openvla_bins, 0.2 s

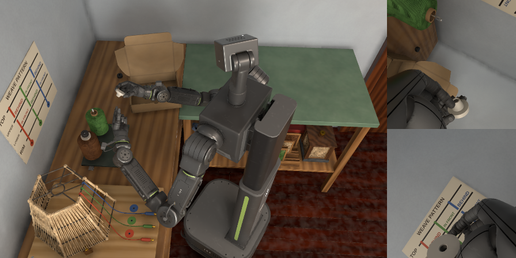R -314 -160 1448, -55 42 -72, -76 -62 22, 25, tips 13 12 104, 13 61 105, 5 38 52, -9 36 47, -18 35 43. L -316 -79 1399, 10 -97 -20, 38 23 -90, 23, tips 12 -15 104, 13 -64 105, 5 -37 63, -8 -34 55, -18 -33 50. Base. Camera 1358, 0 -61 -79

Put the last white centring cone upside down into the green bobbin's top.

114 129 142 145 149 117 30 128 128 128 128 128 128 128 128 128 128 128 128 128 128 128 128 128 128 128 128 128 74 128 128 128 128 128 128 128 128 128 128 128 128 128 128 128 128 128 128
